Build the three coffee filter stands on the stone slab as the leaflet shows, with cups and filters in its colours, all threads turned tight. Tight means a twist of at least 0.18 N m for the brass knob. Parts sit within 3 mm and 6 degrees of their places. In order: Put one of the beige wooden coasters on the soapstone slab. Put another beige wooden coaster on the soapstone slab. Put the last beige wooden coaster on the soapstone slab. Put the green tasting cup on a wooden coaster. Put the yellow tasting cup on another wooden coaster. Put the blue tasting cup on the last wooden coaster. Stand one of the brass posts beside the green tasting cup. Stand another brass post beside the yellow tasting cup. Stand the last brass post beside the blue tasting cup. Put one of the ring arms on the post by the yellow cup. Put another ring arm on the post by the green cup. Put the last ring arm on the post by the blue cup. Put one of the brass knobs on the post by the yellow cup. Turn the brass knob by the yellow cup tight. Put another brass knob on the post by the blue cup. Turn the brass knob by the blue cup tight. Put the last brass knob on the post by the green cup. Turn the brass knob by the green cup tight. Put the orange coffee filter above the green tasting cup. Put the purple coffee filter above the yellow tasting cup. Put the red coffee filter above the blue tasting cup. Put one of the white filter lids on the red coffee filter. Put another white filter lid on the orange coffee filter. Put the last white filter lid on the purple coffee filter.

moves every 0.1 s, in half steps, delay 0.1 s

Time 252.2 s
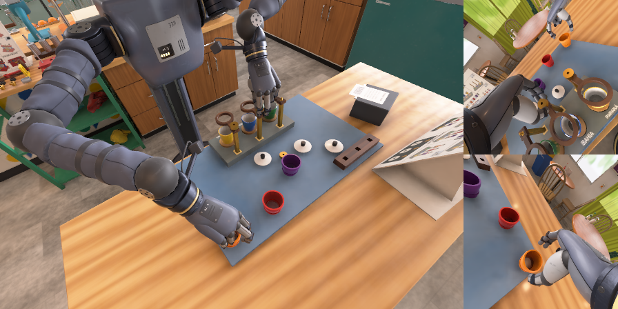C552 R485622295500600500593500462071t515504624i524590626m506590625r490541566l479539560e388569332 L511604378500600501480499598017t516469624i523438624m506436625r490457556l478458551e551530463

L502498499498570501500
L502498499499566503500
L503498498499562503500e521560509
L503498498499562503500
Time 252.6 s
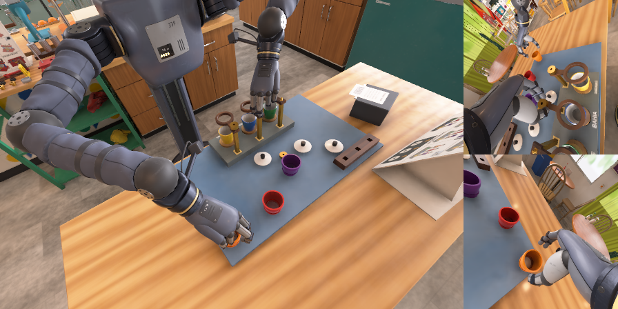C552 R485622295500600500593500462071t515504624i524590626m506590625r490541566l479539560e388569332 L511604378501600500537500593017t516469624i523438624m506436625r490457556l478458551e555536470

L503500501501560502500t498492498i500503500m500505499
L500498500500540500500t499497499i500501500m500502499
L497498499500512500500t500501500i500499500m500499500
L498500501500480500500t500502500i500498500m500498500
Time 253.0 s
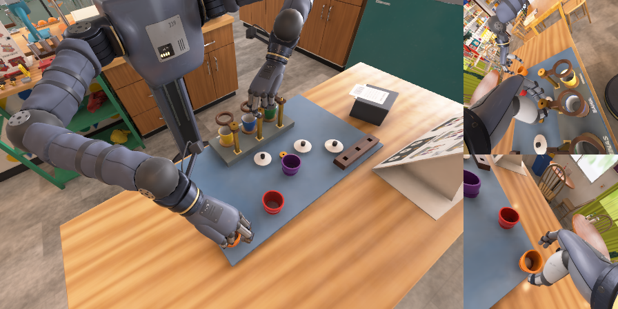C552 R485622295500600500593500462071t515504624i524590626m506590625r490541566l479539560e388569332 L511604378500600500562500579019t516470624i524437625m506436625r490457556l478458551e556544469

L499500503500454500500t500503500i500497500m500497500
L501498502499440498500t500504500i500496500m500496500
L498500501499434498500t500507500i500493500m500494500r500500503l500501503
L497500499500432500500i500493500r500501503e495490491
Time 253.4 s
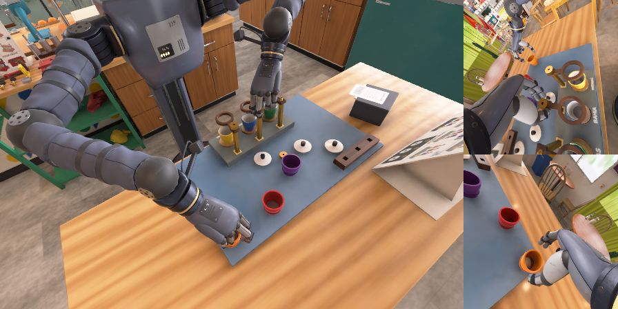C552 R485622295500600500593500463071t515504624i524590626m506590625r490541566l479539560e388569332 L511604378501600500531500595026t516474624i524433625m506432625r490457556l478458551e555538470

L497500499500426500500i500496501r500502507l501502506
L500500500500418500500r500501504
L499498498500412500500m500499500l500500503
L499500498500406500500r500500502l500500502
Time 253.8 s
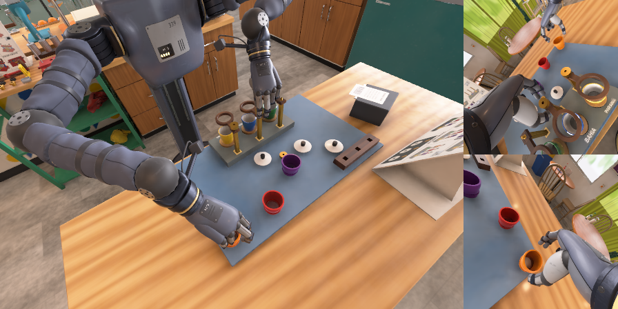C552 R485622295500600500593500462071t515504624i524590626m506590625r490541566l479539560e388569332 L511604378500600500474500597036t515478624i524428626m506428626r490459562l479461557e553535466

L498500497500400500500i500499500
L499500498502398499500r500500502l501501502e452482406
L499500498502398499500r500500502
L500500500502398499500e445494414
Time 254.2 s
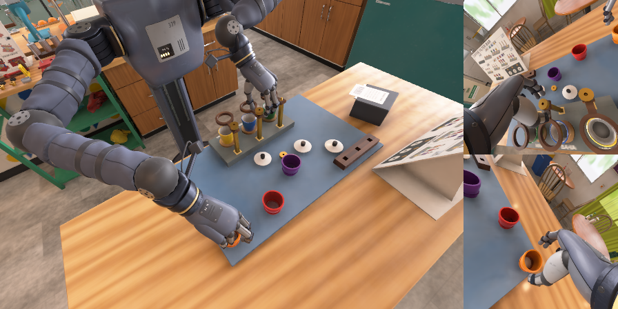C552 R485622295500600500593500462071t515504624i524590626m506590625r490541566l479539560e388569332 L511603378499600499416500554037t515479624i524427626m506427626r490459564l479461559e546532449

L498502501502398499500e444494424
L498502501502398499500r500501501e440486433
L498500501503404501500t500493501i500509500m500508500
L500498500503420501500t500489501i500513500m500513500e462496461
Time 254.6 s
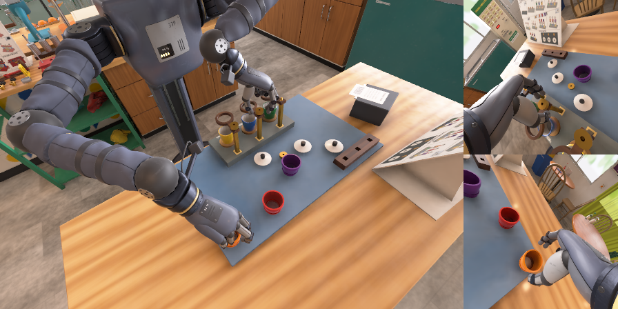C552 R485622295500600500593500462071t515504624i524590626m506590625r490541566l479539560e388569332 L511604378500600499402500481037t515479624i524427626m506427626r490460566l479461559e535531433

L500502500503446501500t499488500i500513500m500513500e468486476
L500500500502476499500t500494499m500506499
L499500503500494500500i499502499m500502498
Lt502489497i499504498m500504497r500499498l500499499
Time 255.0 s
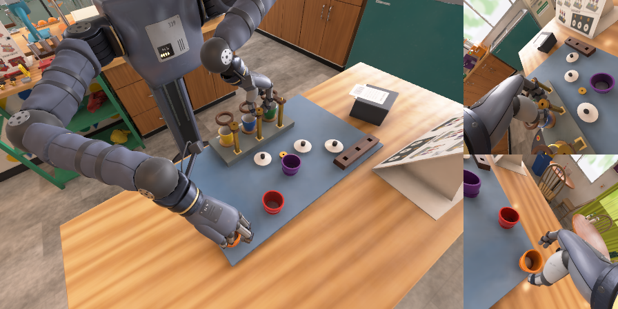C552 R485622295500600500593500462071t515504624i524590626m506590625r490541566l479539560e388569332 L511604378501600500414501450019t515472625i524439626m506437626r490460566l479461559e529529427

L500500500t502483495i499506497m500506497r500500497l500500497
Li499507497m500507497l501500497
Li498508497m500508497r500500497l501500497
Lr500500497
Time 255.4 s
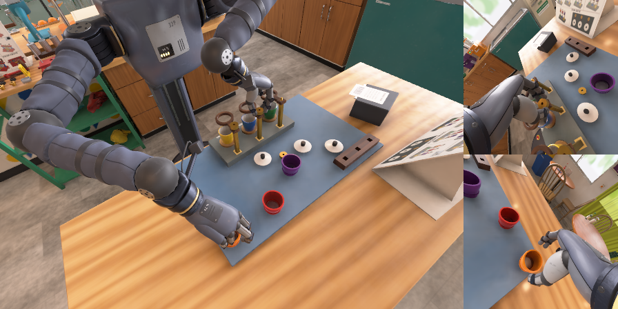C552 R485622295500600500593500462071t515504624i524590626m506590625r490541566l479539560e388569332 L511604378500600500414500450017t515470624i524438625m506437625r490460563l479461557e529529427

L501498502500512500500l500500498
L501498502500536500500r500500497l500500498
L499498503500562500500
L498498501500584500500r500499497l500499498e524478539
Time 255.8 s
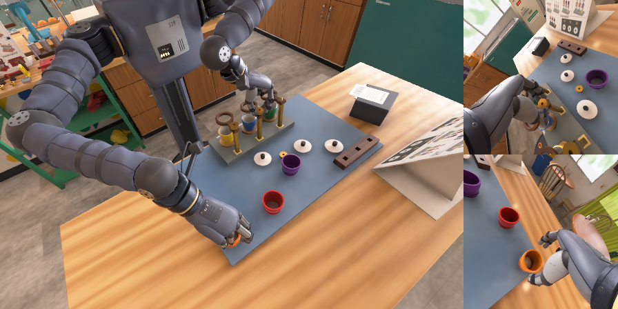C552 R485622295500600500593500462071t515504624i524590626m506590625r490541566l479539560e388569332 L511604378500600500406500467017t516470625i524438625m506437625r490460560l479461554e530528428

L498498501500596500500
L499498503500600500500
L501498502500602500500r499499499l500499499e548492574
L501498502498602501500
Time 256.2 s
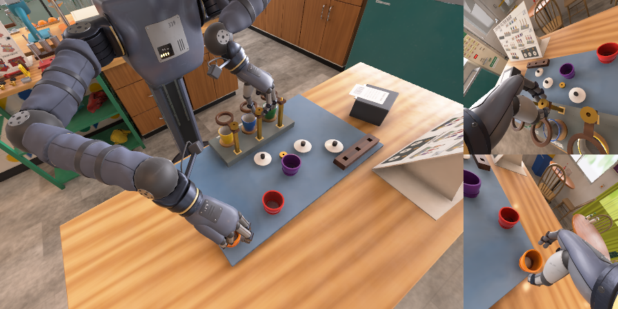C552 R485622295500600500593500462071t515504624i524590626m506590625r490541566l479539560e388569332 L510604378500600501407500537017t517470625i524438625m506438625r490459558l479460552e537525439

L499498503498600501500
L501498502500600500500t499485495i499508498r500499499l500499499e550520589
L501498502500596500500
L501498502499586503500e526514568
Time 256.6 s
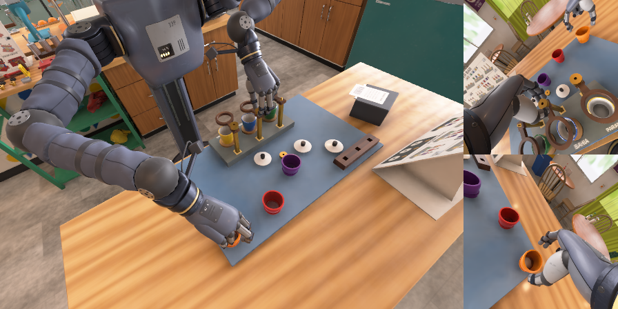C552 R485622295500600500593500462071t515504624i524590626m506590625r490541566l479539560e388569332 L511604378501600501458500591017t517470624i524438625m506437625r490458557l478458551e548528457

L501498502499578503500e514504549
L503498501501572502500
L502498499501566502500
L501498497499564503500e517540514
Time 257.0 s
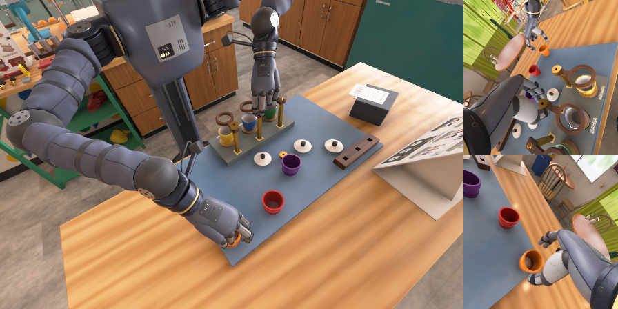C552 R485622295500600500593500462071t515504624i524590626m506590625r490541566l479539560e388569332 L511604379501600501515499599017t516470624i524438626m506437625r490458556l478458551e552530468

L502498499498562501500e524568510
L503498501500562500500
L503498501500548500500t499492498i499504499m500504499
Lt500501500i500501500m500501500
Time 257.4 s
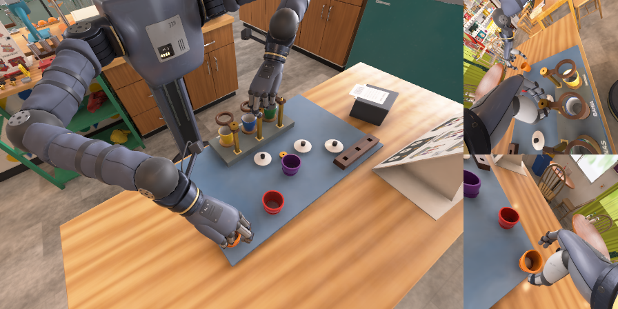C552 R485622295500600500593500462071t515504624i524590626m506590625r490541566l479539560e388569332 L511604378500600500557499582017t516470624i524438626m506437625r490458556l478458551e556541469

L498498501500488500500t500502500i500499500m500499500
L498498501500460500500t500502500i500497500m500497500
L498498501500444500500t500503500i500496500m500496500
L498498501500436500500t500507500i500490500m500492500r500501502l500501501
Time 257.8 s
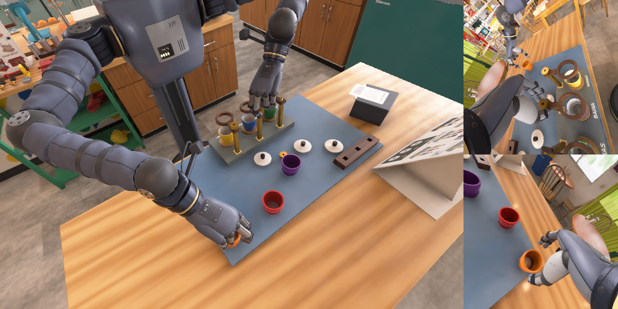C552 R485622295500600500593500463071t515504624i524590626m506590625r490541566l479539560e388569332 L511604378500600500539500592024t516473625i524435626m506434626r490458556l478458551e555538470

L498500501500434500500m500493500r500503503l501503503e494484494
L498500501500428500500t499504500r500501506l500501504e497504483
L500500500500420500500i499499500r500501504l500501503
L499500498499416498500r500500503l500499504
